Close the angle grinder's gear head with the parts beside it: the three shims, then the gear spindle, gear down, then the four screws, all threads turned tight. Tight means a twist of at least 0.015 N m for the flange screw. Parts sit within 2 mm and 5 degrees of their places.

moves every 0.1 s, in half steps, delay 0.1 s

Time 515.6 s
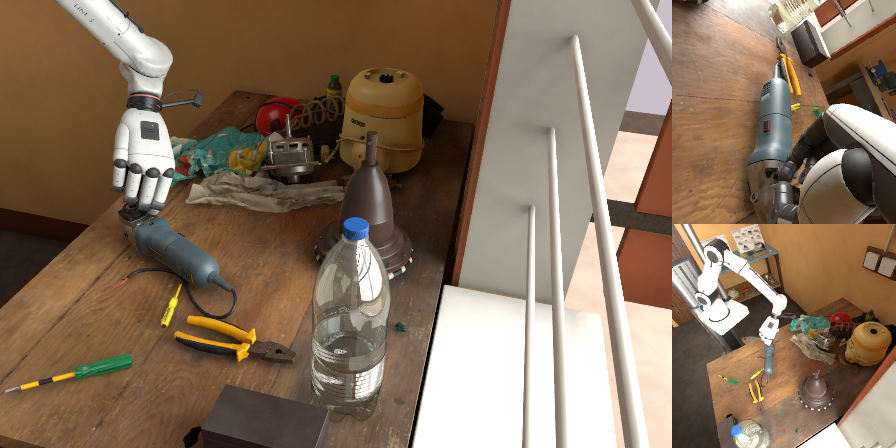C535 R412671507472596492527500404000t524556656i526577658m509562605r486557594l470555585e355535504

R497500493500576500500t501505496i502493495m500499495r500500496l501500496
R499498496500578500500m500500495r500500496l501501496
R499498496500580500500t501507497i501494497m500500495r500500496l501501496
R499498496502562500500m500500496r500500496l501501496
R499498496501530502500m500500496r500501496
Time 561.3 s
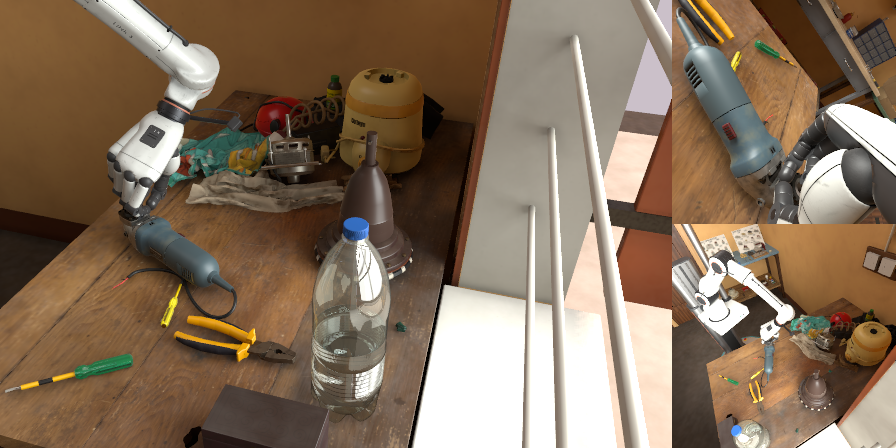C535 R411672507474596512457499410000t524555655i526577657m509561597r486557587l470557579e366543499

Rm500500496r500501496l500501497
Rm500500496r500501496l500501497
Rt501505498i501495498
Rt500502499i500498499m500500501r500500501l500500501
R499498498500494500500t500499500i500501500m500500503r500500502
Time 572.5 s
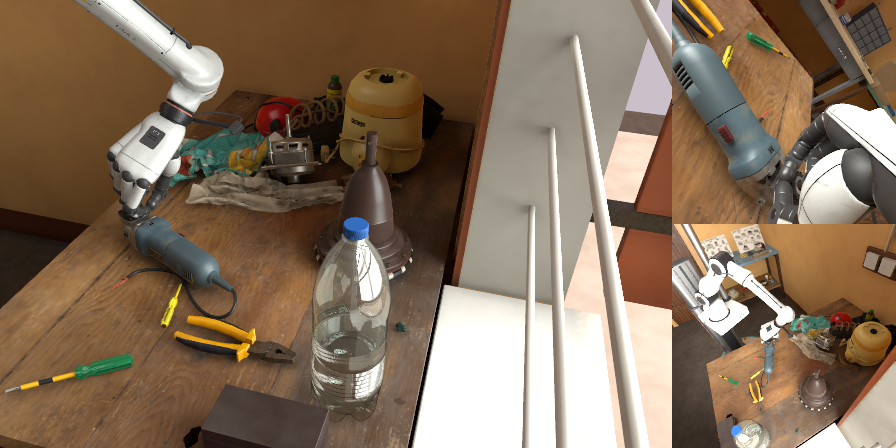C535 R411672507474596512456499410000t524556655i527577657m509562594r486558583l470558576e366543499

R498500500500498500500t500502499i500498499m500500501r500500501l500500501
R498500500500492500500t500499500i500501500m500500503r500500502
R498500500500468500500r500500502
R500498500500440500500t500498500i500503500
R500498502500424500500
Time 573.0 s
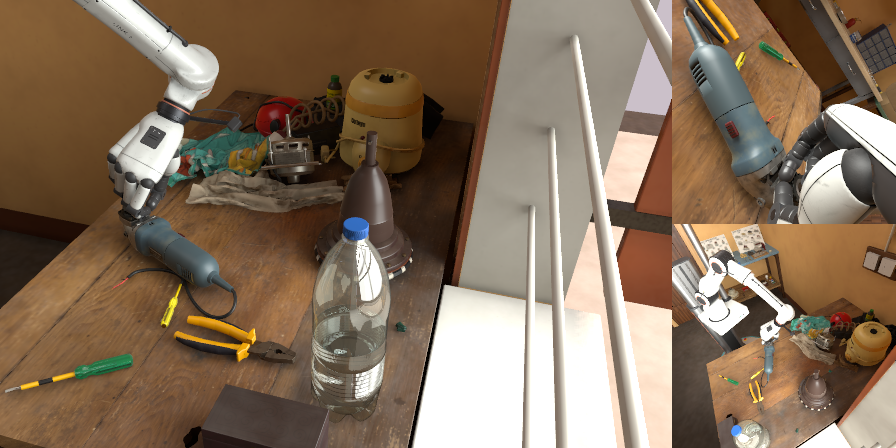C535 R411672507471596506479500402000t524555655i527579657m509562596r486558585l469558577e363541502

R500498502500418500500m500500503r500499503l501499502
R497498503500420498500m500500506r500499506l501498504
R497496503500424498500i499500500m500500503r499499506l500498505
R498496501500452498500m500500503r499500503l500498504
R498498500500482498500m500500503r500500503l500500502
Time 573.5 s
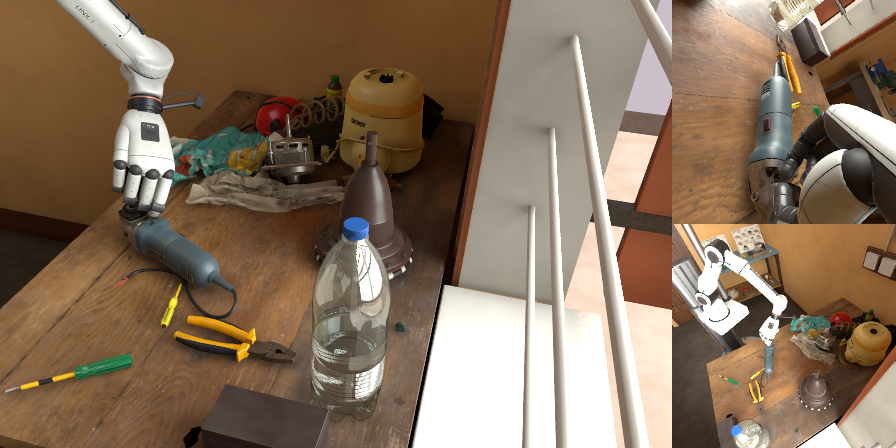C535 R411672507473596487544500410000t524554655i526580657m509562600r486557591l469556582e352533504

Rl501500502
Rm500500503r500500502
Rt500502500i500497500m500500503l500500502
R499498498500504500500t500505500i501495500l500500501
R499498498500508500500i501495500
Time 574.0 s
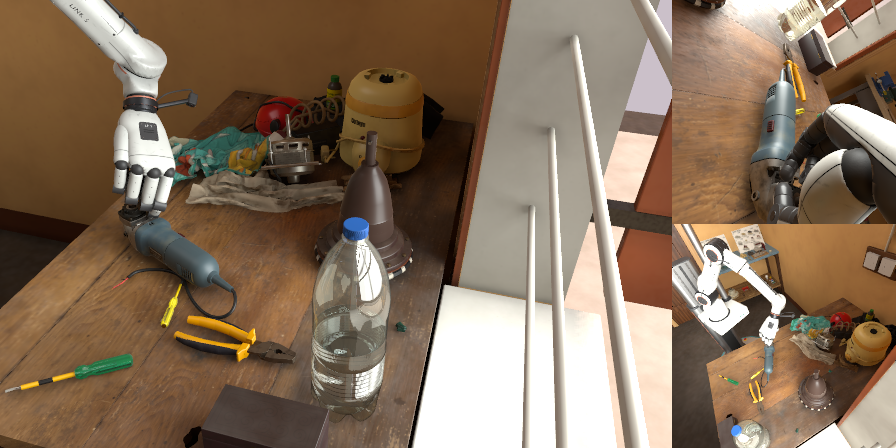C535 R411672507474596487545500411000t524556655i526578657m509561605r486557593l470556585e352532504

R501498496500532500500t500500499i500499499
R499500496500562500500t500501498i500497498m499500499r500500499l500500499
R499500496500576500500t501504497i501495497m500500496r500500496l501500496
R499500494500580500500t501505497i501494497m500499495
R497500495500580500500i501495497m500500495r500500496l501501496
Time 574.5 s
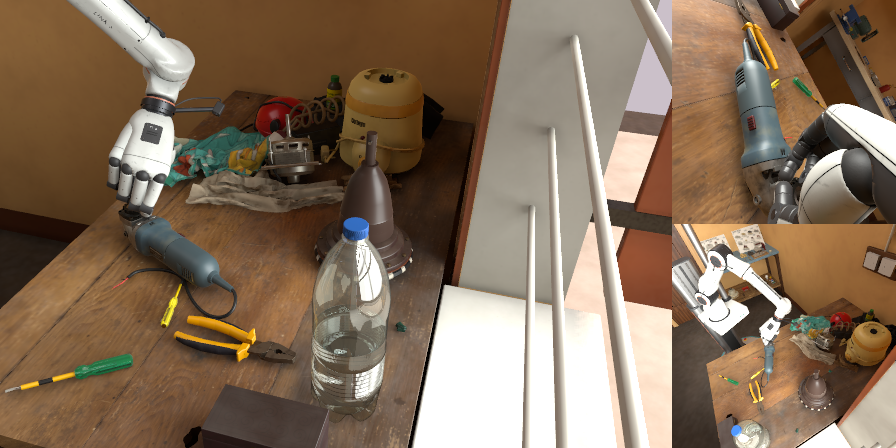C535 R411672507472596502492499400000t524556654i526577657m509561602r486557590l470556581e361539503

R497500495500576500500t501506497m500500495r500500496l501501496
R499500496501548502500i501495497m500500496r500501496
R499498498501516502500m500500496r500501496l500501497
R499498498m500500496r500501496l500501497
Rt501505498i501495498m500500496r500501496l500501497
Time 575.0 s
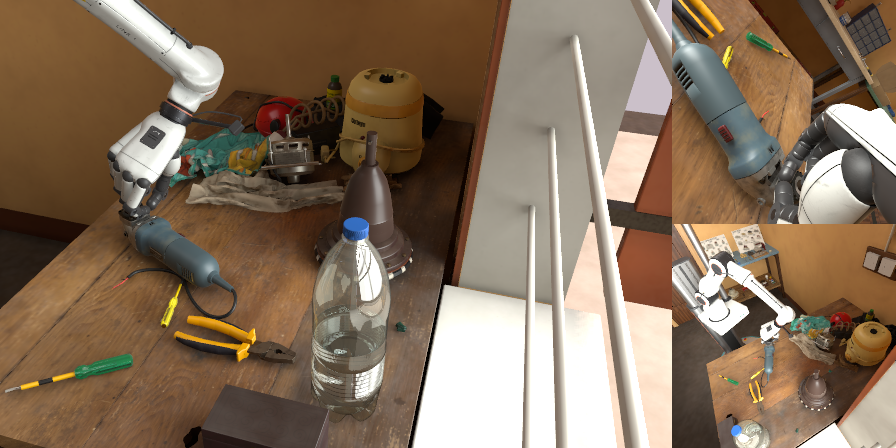C535 R411672507474596512456499410000t524556654i526577657m509562595r486558584l470558576e366543499

Rt500504499i500497499
Rt500501499i500499499m500500501r500500501l500500501
R499500498500494500500t500499500i500501500m500500503r500499502
R500500500502466500500t500498500i500501500
R500498500502438500500i500502500r500500501
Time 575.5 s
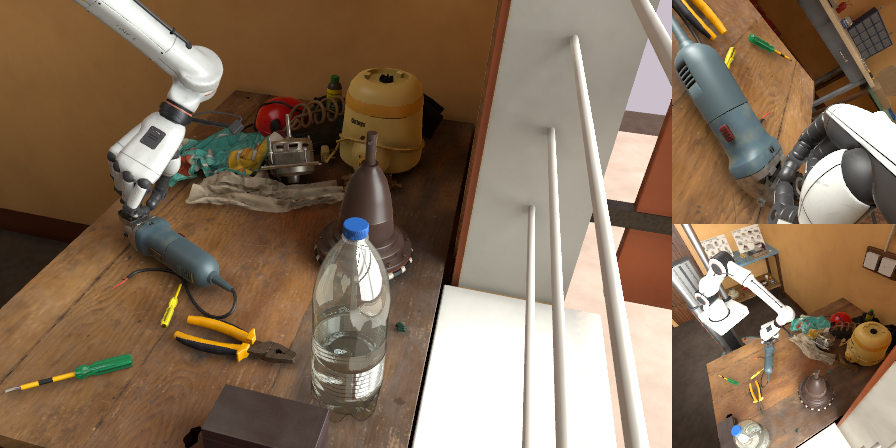C535 R412672507472596510467500406000t524555654i526578657m509561595r486557584l469558576e365542500

R500498502500426498500
R499498504500422498500i500502500m500500503r500499503l500499502
R497498503498418500500r500500506
R498498501499422498500m500500503l500499502
R498498501500450498500m500500503r499501505l500500502
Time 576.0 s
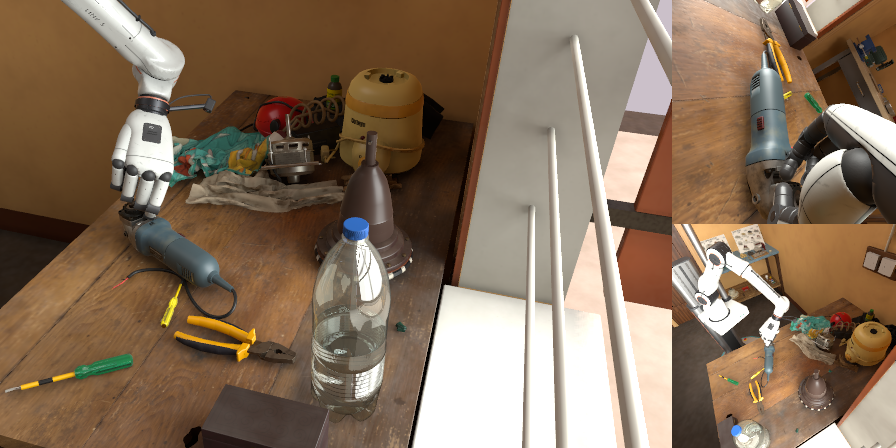C535 R412672507473596489538500407000t524554654i526581657m509561598r487557589l469557578e354534504

Rm500500503r499500503l500500502
Rm500500503r500500503l501500502
Rm499500503r500500502l501500502
Rm499500503l500500502
Rm500501503l500500502
Rt500502500i500497500m500501503l501499503
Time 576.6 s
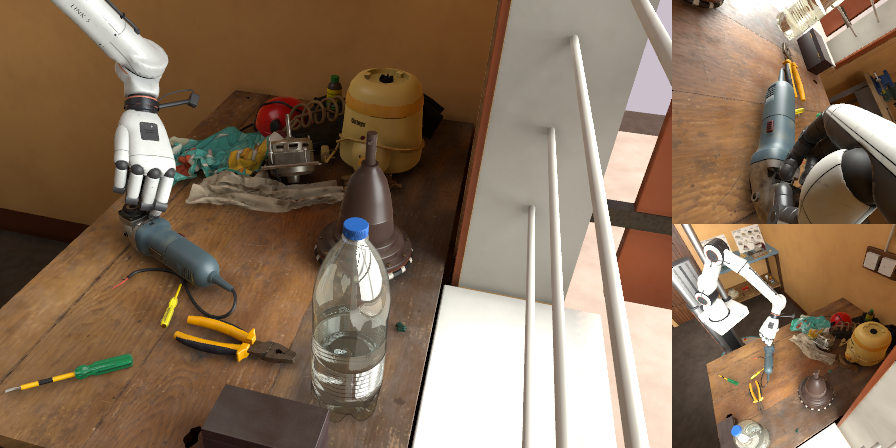C535 R412672507474596487545500411000t524554655i526581657m509561603r486557594l469557582e352532504

Rt500505500i500495500
R499498498500506500500i500494500
R499498498500532500500t501500500
R499500496500562500500t501501498i501497497m500500499r500500499
R499500496500576500500t501503497i501495496m500500496r500500496l500500497
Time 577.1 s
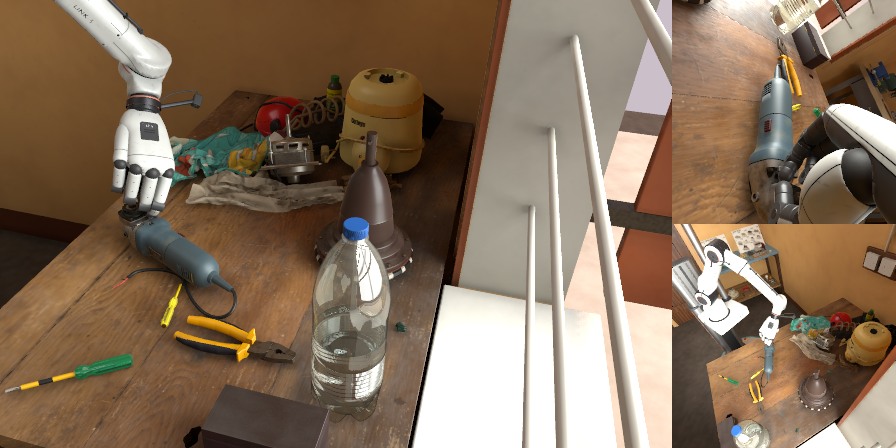C535 R412672507473596491529500404000t525556655i526577658m509562605r486557594l470556584e356536504

R497500493500578500500t500506497i501494496m500499495l501500496
R497498495500580500500m500500495r500500496l501501496
R497498495502576500500m500500495r500500496l501501496
R499498498502550500500m500500496r500500496
R499498498m500500496r500501496l500501497
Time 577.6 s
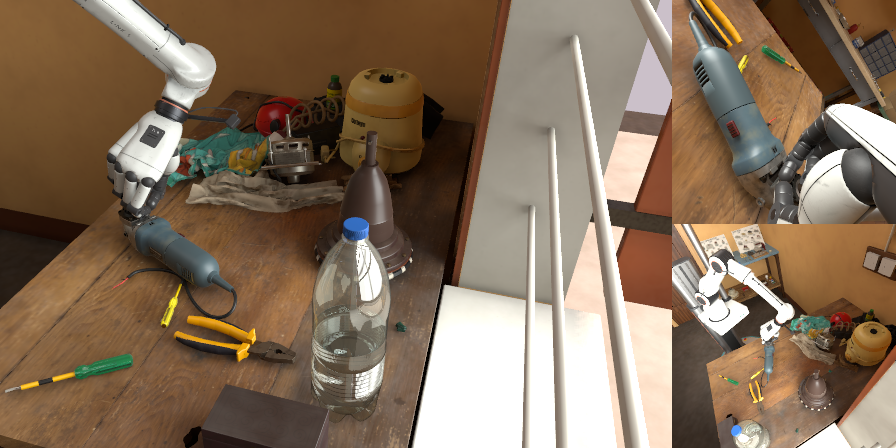C535 R412672507474596511459500409000t524556655i526577657m509562598r486557588l470557578e366543499

Rm500500496r500501496l500501497
Rm500500496r500501496l500501497
Rt501505498i501495498m500500497
R499498498500498500500t500502499i500498499m500500501r500500501l500500501
R500500498500494500500t500499500i500501500m500500503r500500503
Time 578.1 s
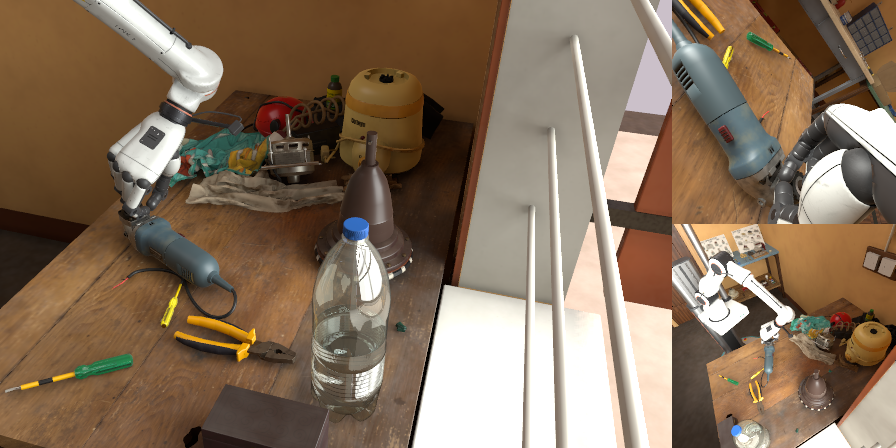C535 R412672507474596512457500410000t524555655i526577657m509562592r486558582l470558574e366543499

R500500500500468500500r500500502
R500498500500438500500t500498500i500503500
R499498504500424500500
R500498502500420500500m500500503r500500503l500500502
R498498501500420500500m500501505r500499506l500500504
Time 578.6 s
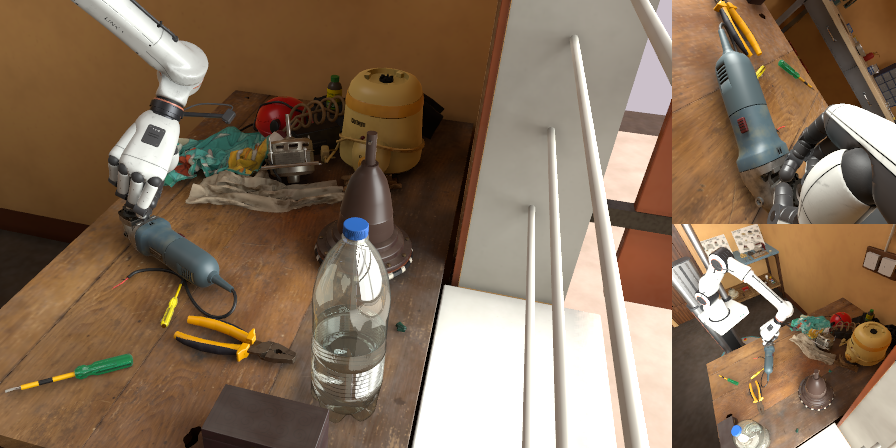C535 R412672507471596500502500400000t524554655i526580657m509562595r486558585l469558576e359538504

R498496501500422498500m500501505r499499506l500500504
R498498501500450498500m499501505
Rr500500503l500500502
R498498500m500500503l500499502
Rm500500503
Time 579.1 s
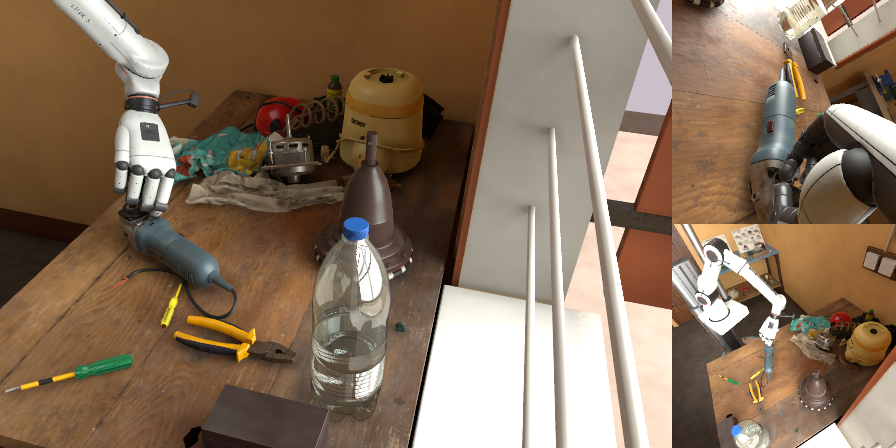C535 R412672507474596487545500411000t524553655i526581657m509562603r486557592l469558581e352532504

Rr500500501l501499501
Rl501499501
Rt500505500i500494500m500500501l501499502
R499498498500502500500
R499498496500518500500t500505500i500494499
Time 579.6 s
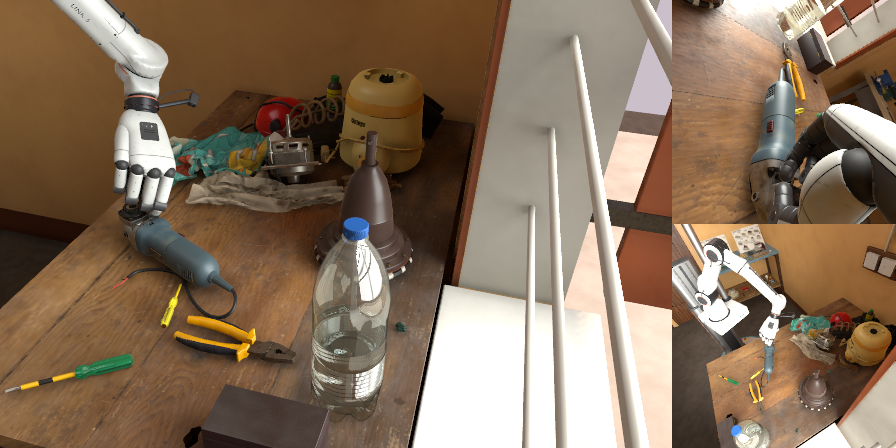C535 R412672507474596487544500410000t524556655i526578658m509562605r486557594l470556584e352532504

R499500496500548500500t501501499i501498498
R499500496500570500500t501503497i501496496m500500498r500501498l500500498
R499500494500578500500t501505496i501494496m500499495r500500496l501500496
R499500494500580500500i501494497r500500496l501501496
R497498495500580500500t501506497m500500495r500500496l501501496
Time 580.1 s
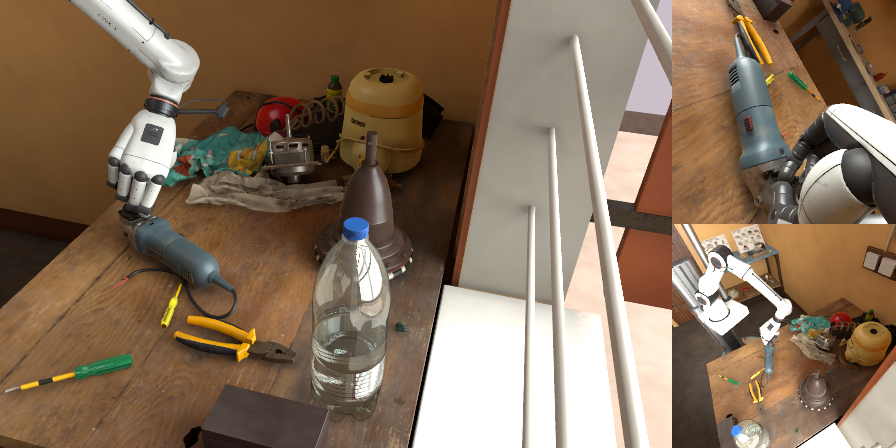C535 R412672507472596504485499401000t524555655i526577657m509561601r486557590l470556581e362540502

R497498495502566500500m500500495r500500496l501501497
R499498498501532502500m500500496r500500496l500501497
Rm500500496r499501496l500501497
Rm500500496r499501496l500501497
Rm500500496r500501496l500501497
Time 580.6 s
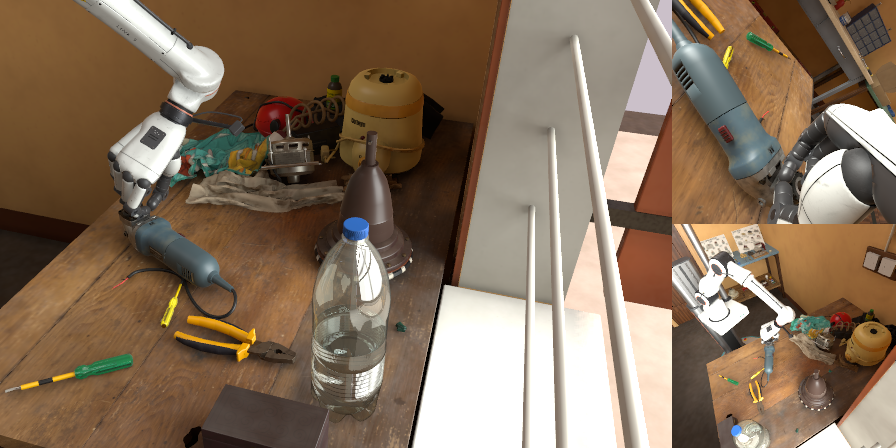C535 R412672507473596512456499410000t525555655i526577657m509562594r486557584l470558575e366543499

Rt500504498i500497498m500500499r500500499l500500499
R499500498500498498500t500501500i500499500m500500502r500500502l500499502
R500500498500482500500t500499500i500501500m500500503
R500498500500452500500t500498500i500502500r500500502
R500498502500430500500t500497500i500503500
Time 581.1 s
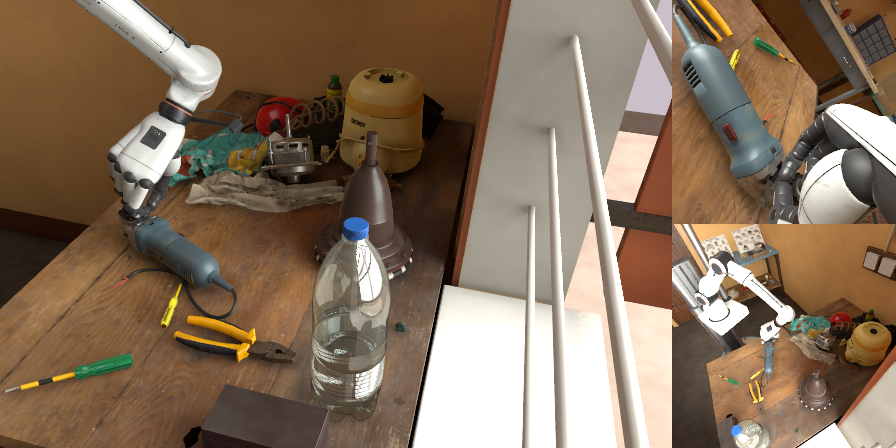C535 R412672507472596508472500404000t524554655i526578657m509561595r486557585l469557576e364542501

R498498501500420500500t500499500m500500503r500500502l501500502
R500498502500420500500m500501505r500500503l500500502
R498498501500422498500m500502505r500498504l500500504
R497498503500436498500m499501505r500498504l500500504
R496498501500466498500r500500503l500500502
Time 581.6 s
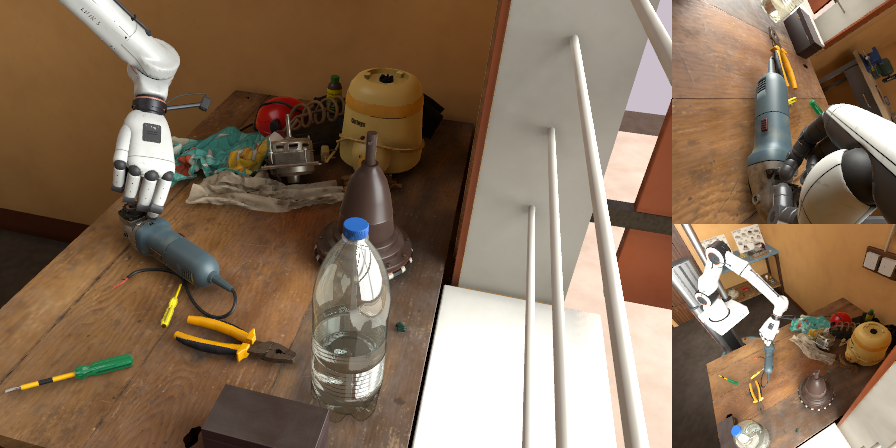C535 R412672507473596488542500409000t524553655i526580657m509563601r486556590l469557581e353533504

R498498500m500500503r500500502l500500502
Rm500500502r500501502l500499502
Rm500500502r500501502
Rt500505500i500494500m500499502r500501502l501499502
R499498498500504500500
R499498496500518500500t500505500l501499501
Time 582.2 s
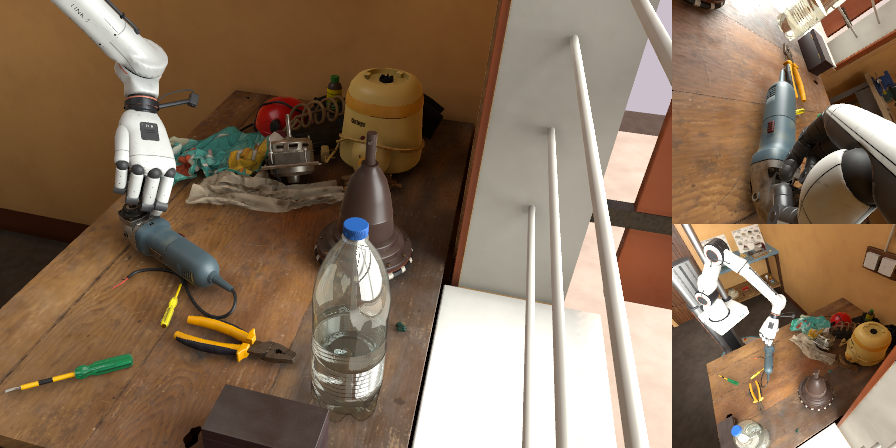C535 R412672507474596487545500411000t524556655i526578658m509562605r486557593l469556584e352533504

R499498494500548500500t500501498i500498497
R499500494500570500500t501503497i501496496m500501497r500501497l500500498
R499500496500578500500t501506496i501494496m500499495r500500496l501500496
R497498495500580500500m500500495r500500496l501501496
R497498495500582500500m500500495r499500496l501501496
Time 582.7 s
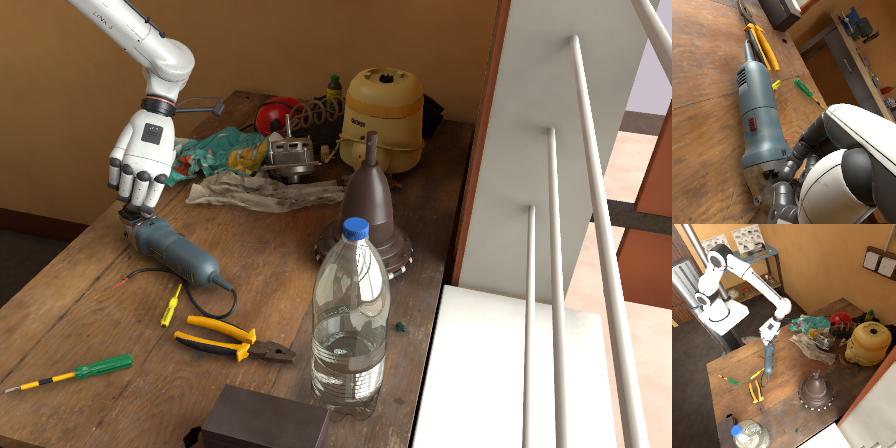C535 R412672507472596502492499400000t524555655i526577657m509561602r486557590l470556582e362540502

R497500495502564500500m500500495r499500496l501501496
R499500498501534502500m500500496r500501496
Rm500500496r500501496l500501497
Rm500500496r500501496l500501497
Rm500500496r500501496l500501497
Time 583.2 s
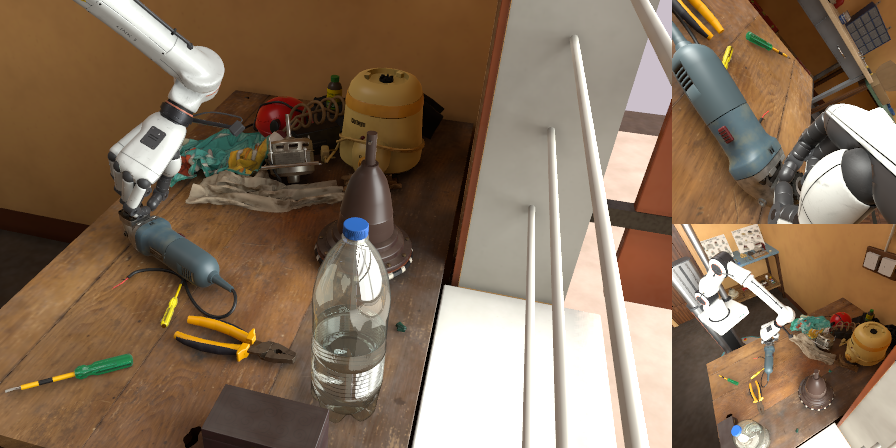C535 R412672507474596512456499410000t524556655i526577657m509562594r486558584l470558576e367543499

R497498497500498500500t501504498i501497498m500500499r500500499l500500499
R497498497500496500500t500501500i500499500m500500502r500500502l500499502
R498500500500482500500t500499500i500501500m500500503
R500500502500452500500t500498500i500502500
R500498502502428499500t500497500i500503500
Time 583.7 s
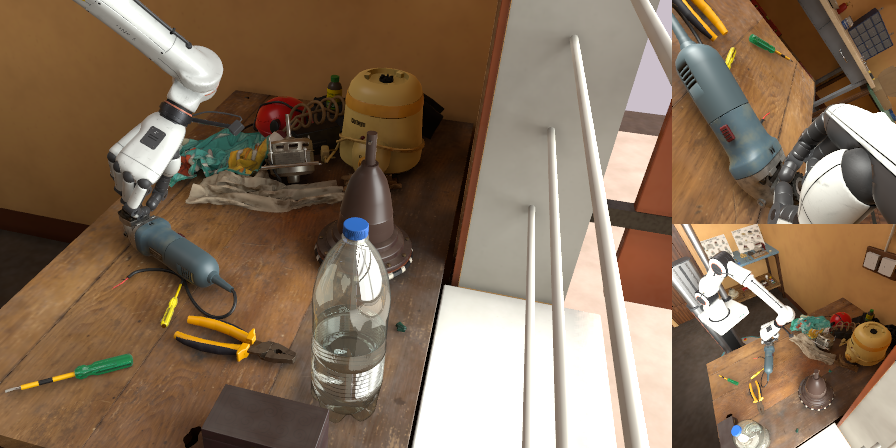C535 R412672507472596509466499406000t524555655i526577657m510562594r486558584l469557576e364542501

R500498502500422498500t500498500m500500502r500500501l501500501
R500496502500420500500m500499504r500499503l500500502
R499498504500418500500m500498505
R498498501500434498500m500499505r500500503l500500502
R496498501499468498500r500500503l500500502
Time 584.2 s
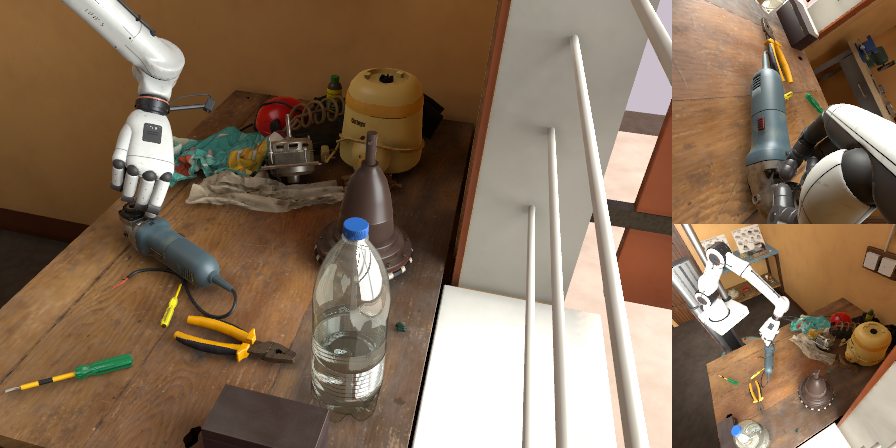C535 R412672507472595489538501408000t524553655i526580657m510560599r486557587l469557578e353533504

R498498500t500501500m499500503l500500502
R500498498500500498500m499501503r499500503l500500502
R499498498r499500503l501500502
Rm500501502r500500503l501500502
Rm500501502r500500503l501500502
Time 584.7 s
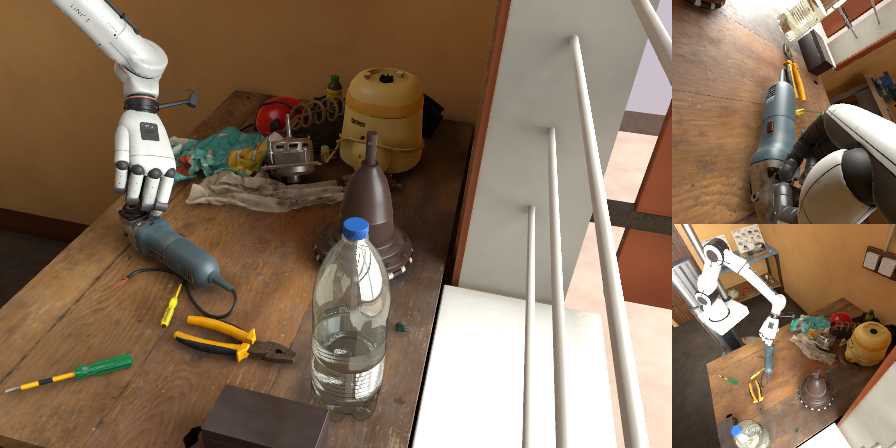C535 R412672507474596487546500411000t524554655i526580657m509561604r486557592l469557582e352532504

Rl500499502
Rt500502500i500497500l500499502
R499498498500502500500t500505500i500495500
R499498498500508500500i500494500
R499498496500532500500t500500499i500499499
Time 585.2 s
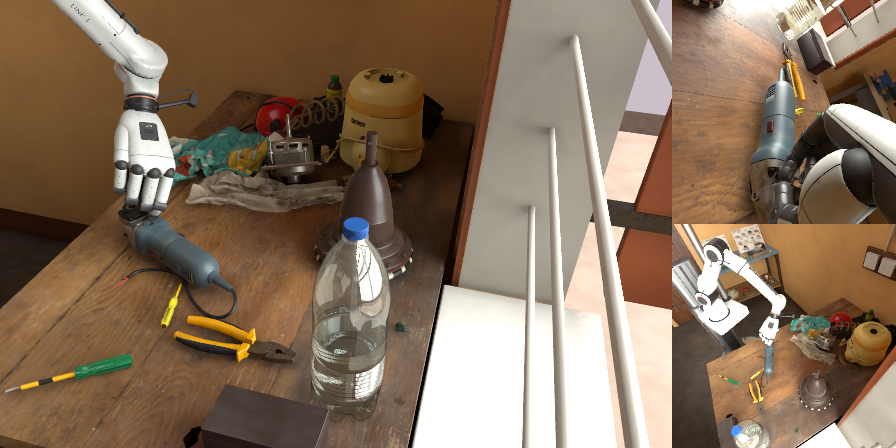C535 R412672507474596487543500410000t524556656i526578658m509561605r486557594l469556585e352533504

R499500496500560500500t501502498i501497497m500500499r500500498l501500499
R499500496500576500500t501505496i501495496m500500496r500500496l501501496
R499498494500580500500t501506497i501494497m500500495r500500496
R499498494500580500500m500500495r500500496l501501496
R499498496502576500500m500500495r500500496l501501497
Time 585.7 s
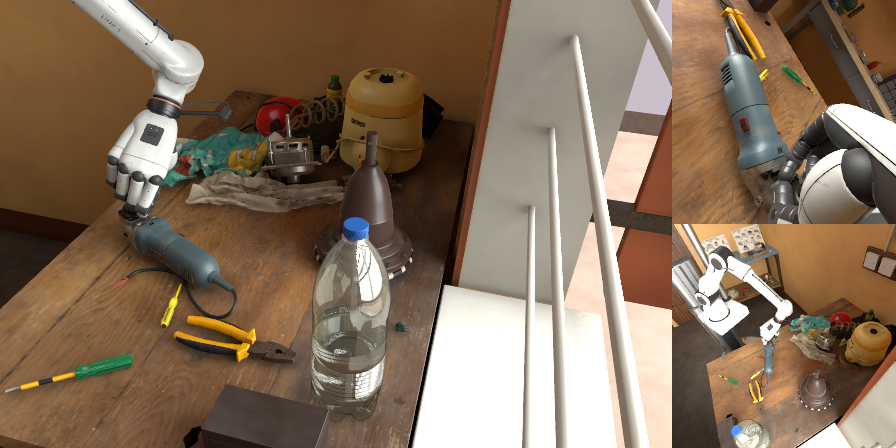C535 R411672507472596506477499403000t524556655i526577657m509562600r486557590l470557580e363541502

R499498496502548500500m500500496r500501496l501501497
Rm500500496r500501496l500501497
Rm500500496r500501496l500500497
Rm500500496r500501496l500501497
Rt501505498i501496498
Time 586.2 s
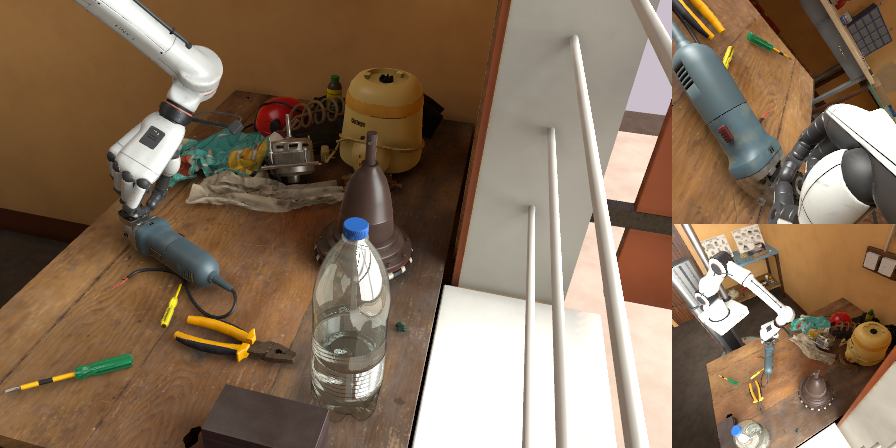C535 R411672507474596512457500410000t524556655i526577657m509562593r486558583l470558575e366543499

Rt500502499i500498499m500500501r500500501l500500501
R499500498500494500500t500499500i500501500m500500503r500499503
R500500500500468500500
R500498502500438500500t500498500i500502500m500500501r500500501
R497498503500424500500i499502500m500500502r500500501l501499502
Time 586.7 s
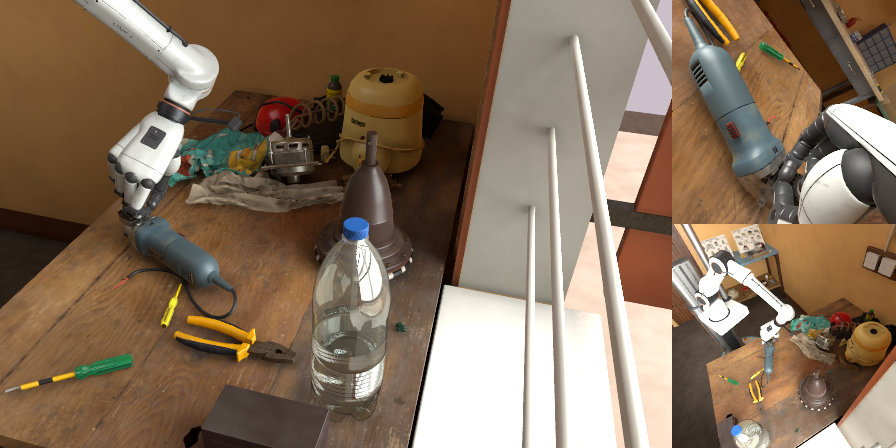C535 R412672507472596506480500402000t524555655i526578657m509562595r486557585l469558576e363541502

R498498501500420500500m500500503r500500503l501498504
R498498501500422500500m500501505l500498505
R497498503500424500500m500502505r500500503l500499505
R498498501500450498500m499502505r500500503l501499503
R498498500499482498500m499500503r500500503l501500502
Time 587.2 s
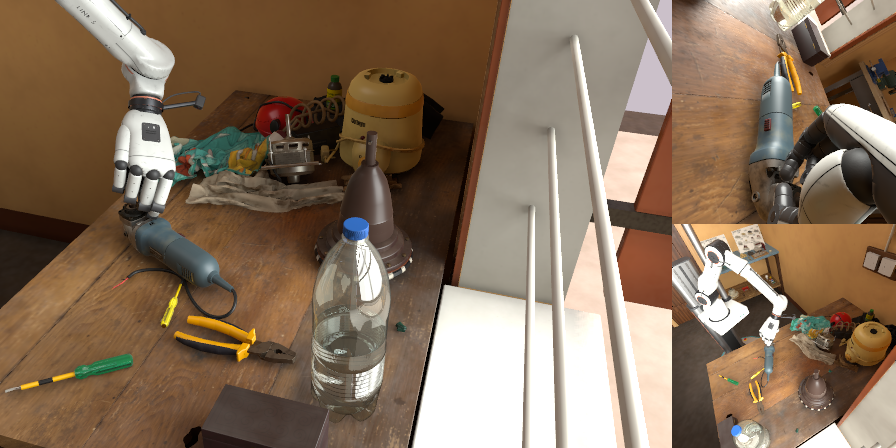C535 R412672507473596487544500410000t524554655i526580657m509563601r486557590l470556583e353533504

Rm500500503r499500503l500500502
Rm500500502r499500503
Rt500502500i500497500m500499503
R497498497502504499500t501505500i501494500
R499498498502508499500m500500501
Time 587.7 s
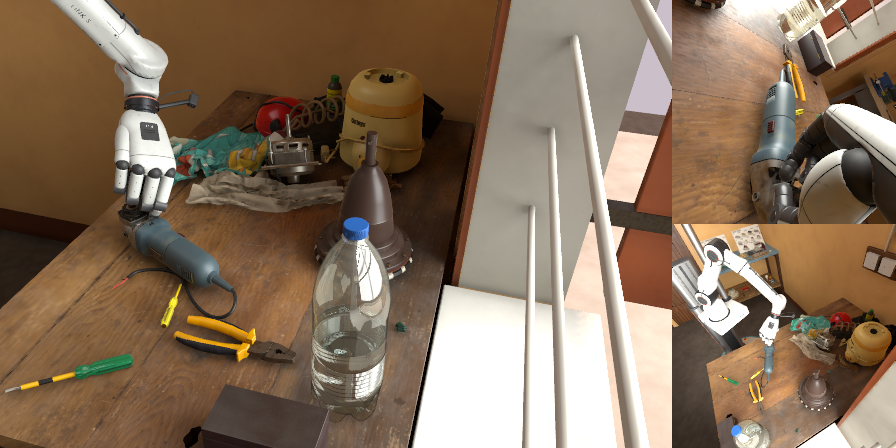C535 R412672507474596487545500411000t524556655i526578658m509561605r486557593l469556585e352532504

R499498496500532500500t500501500i500499499
R499498496500562500500t500502498i500497497m500501499l501500499
R499500496500576500500t501504497i501495497m500500496r500501496l501500496
R499500494500580500500t501505497i501494497m500500495r500500496
R497500495500578502500t501506497i501494497m500500495r500500496l501501496
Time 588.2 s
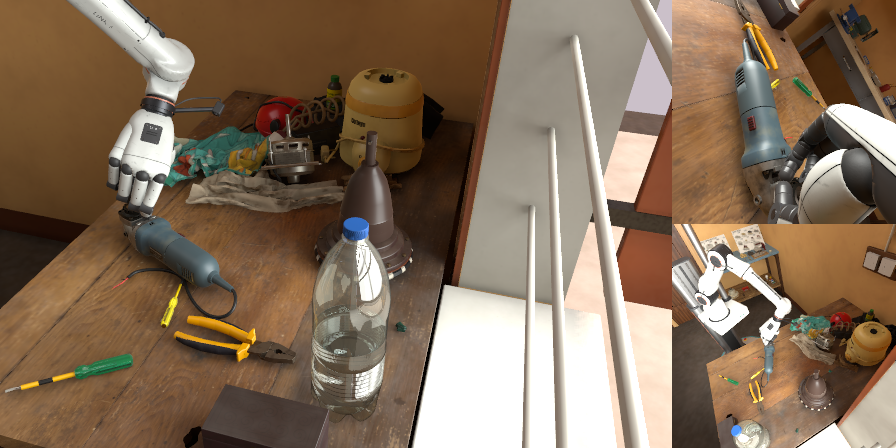C535 R411672507472596502492499400000t524556655i526577657m509562601r486557590l470556581e361539503

R497500495501576502500m500500495r500500496l501501496
R497500495502550500500m500500496r500501496
Rm500500496r500501496l500501497
Rm500500496r500501496l500501497
Rm500500496r500501496l500501497
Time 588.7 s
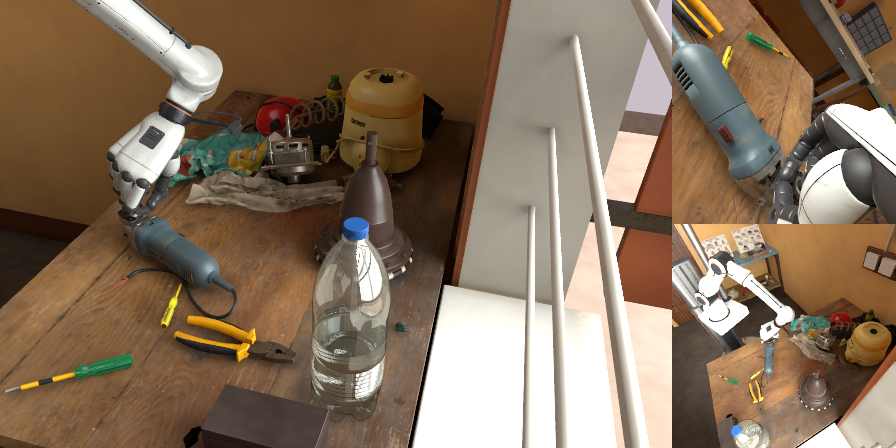C535 R411672507474596512456500410000t524556655i526577657m509562594r486558584l470558576e366543499

Rt501505498i501495498
Rt500502499i500498499m500500501r500500501l500500501
R500500500500494500500t500499500i500501500m500500503r500499503
R500500500500466500500
R500500500500438500500t500497500i500502500r500500501
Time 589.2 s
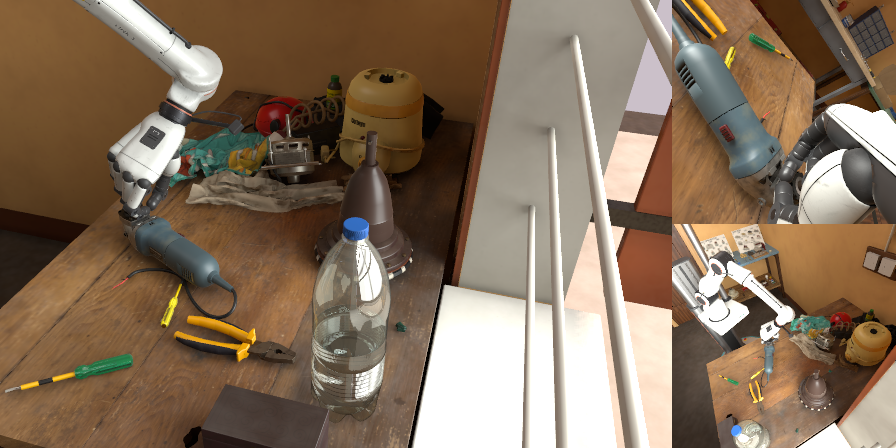C535 R412672507473596509467500406000t524555655i526578657m510562595r486558585l469558576e365542501

R498498501500424500500t500498500
R499496504500420500500t500499500i500502500
R499496504500420500500m500500502r500500501l501499502
R498498501500422498500m500500503r500500503l501498504
R496498501500450498500r500501505l501498504
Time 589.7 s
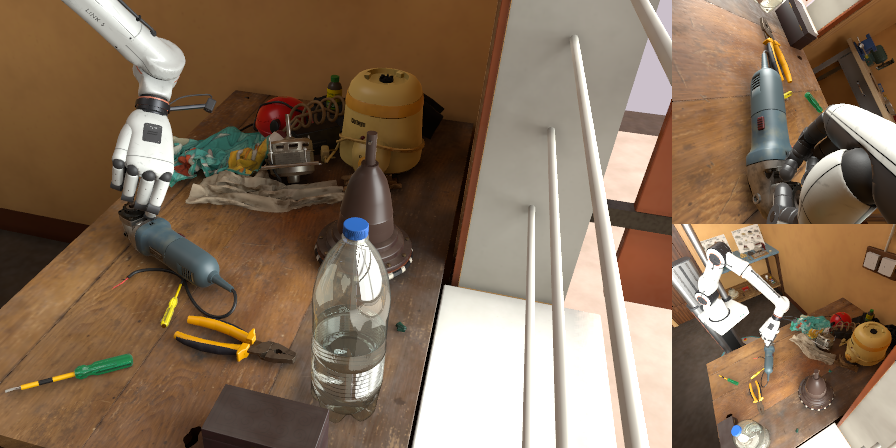C535 R412672507472596489538501408000t524553655i526580657m510562597r486558586l470557578e354534504

R498496501499482498500m499500503r499501505l501498504
R500498500m499500503r500500503l500500502
Rm500500503r500500503l500500503
Rm500500503r500499502
Rt500502500i500497500m500500505r500499503l500500502
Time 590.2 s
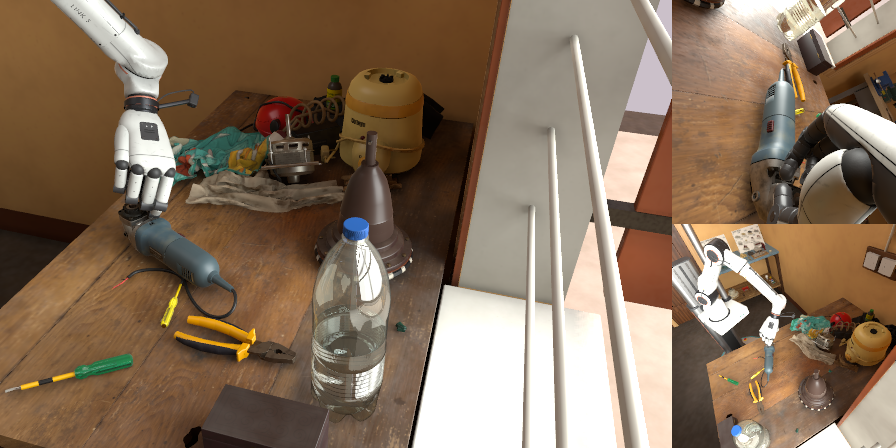C535 R412672507474596486545499411000t524553655i526581657m509562601r486558592l470555583e352533505

R499498498t500505500i500495500
R499498496500506500500i500495500
R499498496500534500500t500504500i500499500
R499498496500562500500t501501498i501497498r500500499l501500500
R499500496500576500500t501503497i501495497m500500497r500500496l501501497
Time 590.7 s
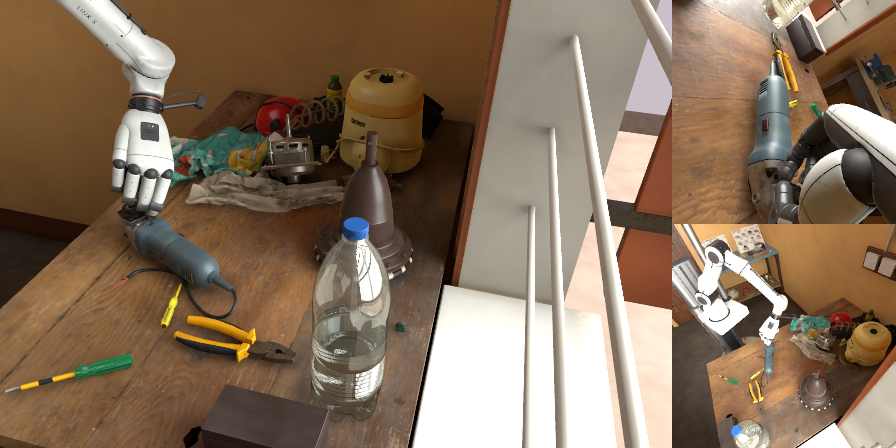C535 R411672507472596493522499403000t524557655i526578658m509562605r486557594l470556584e356536504

R499500494502580500500t501505497i501493496m500500495l501501496
R497500493502582500500r500500496
R497500495500578500500m500500495r500500496l501501497
R499498498500548500500t501506497m500500496r500500496l501501497
R499500498501518502500m500500496r500501496l500501497
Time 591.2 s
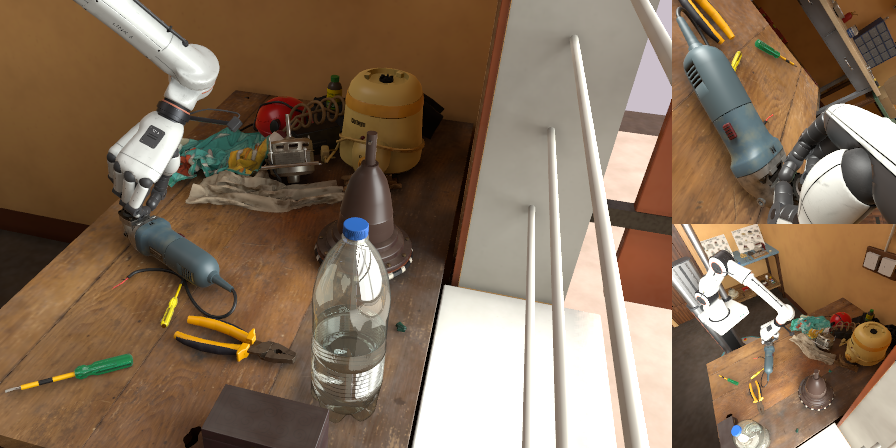C535 R412672507474596511457499410000t524556655i526577657m509562597r486557587l470557579e366543500

Rm500500496r500501496l500501497
hold
Rt501505497i501495497m500500497r500500497l500500498
R499498498500498500500t500502499i500498499m500500501r499500500l500499500
R499498498500492500500t500499500i500501500m500500502r500500502l500500502
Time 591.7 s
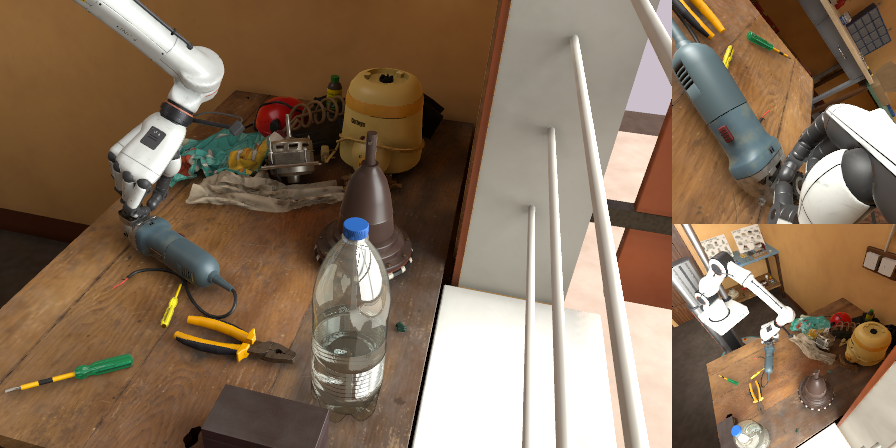C535 R412672507473596512457499410000t524555655i526577657m509562593r486558583l469558575e367543499

R498498500500468498500
R500498502500440498500t500498500i500502500
R499498504500424500500t500498500i500502500
R500498502500420500500t500499500i500502500m500500503r500500503l500499502
R500498502500420500500m500500507r500498504
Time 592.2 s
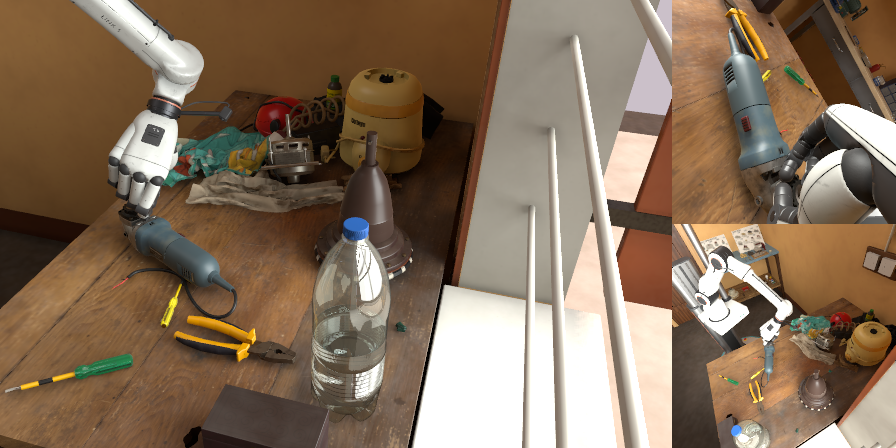C535 R412672507471596497510500400000t524553655i526580657m509562596r487558586l469558578e359538504

R497498503500424498500m500500507r500498504l500499502
R497498503500448498500m500499505r499500503l500500502
Rm499500503r499500503l500500502
Rm499501502l500500502
R499498498m500501502r500500503l500500502
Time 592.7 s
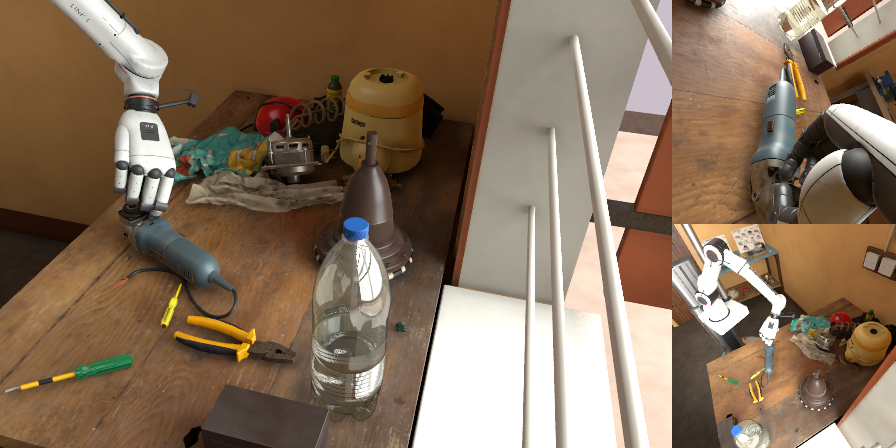C535 R412672507474596487546500411000t524553655i526581657m509562604r486556592l469557582e352532504

Rt500502500i500497500r500501502l501498503
R499498498500502500500t500505500i500494500m500500501
R499498498500508500500
R499498496500532500500t500501500i500499499
R499500494500560500500t501501498i501497497m500500499r500500499
R499500496500576500500t501503497i501495496m500500496r500500496l501501497
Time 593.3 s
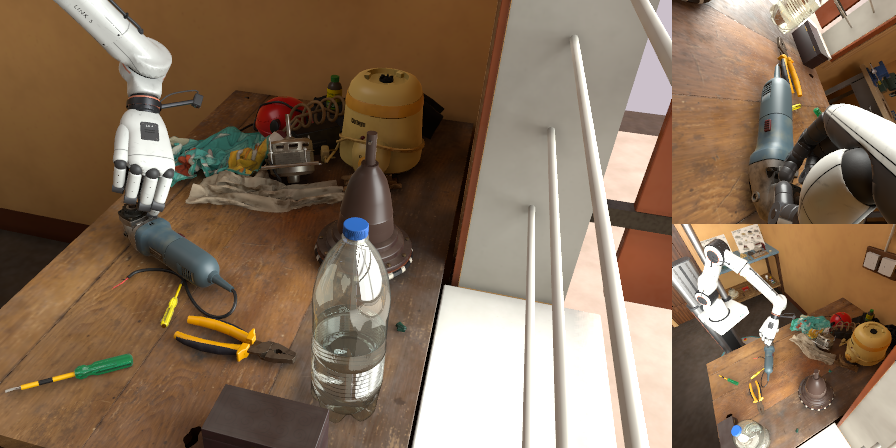C535 R411672507472596491529500404000t524556655i526578658m509562605r486557594l470555584e356536504

R499500496500580500500t501506497i501494497m500499495l501501496
R499498496500580500500m500500495r500500496l501501496
R497498495500576500500m500500495r500500496l501501496
R497498495502548500500m500500496r500500496
R499500498501518502500m500500496r500501496l500501497
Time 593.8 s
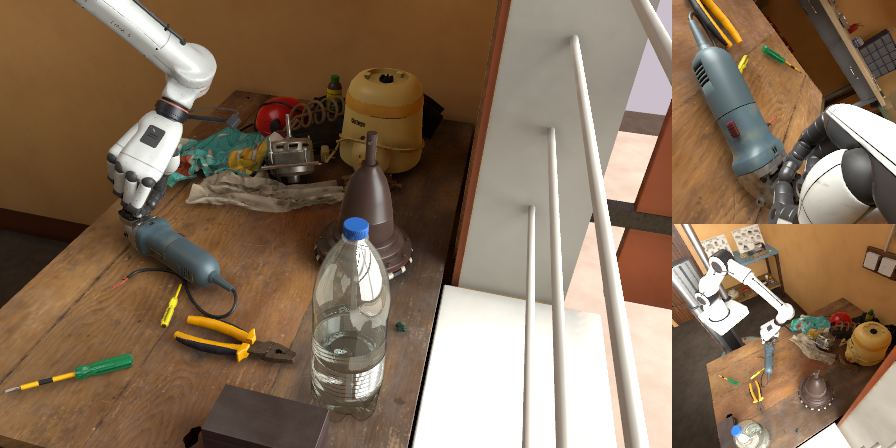C535 R412672507474596511459499409000t524556655i526577657m509562598r486557588l470557578e366543499

Rm500500496r500501496l500501497
Rm500500496r500501496l500501497
Rt501505497i501495497
R499498498500498500500t500502499i500498499m500500501r500500501l500500501
R499498498500492500500t500499500i500501500m500500503r500500503
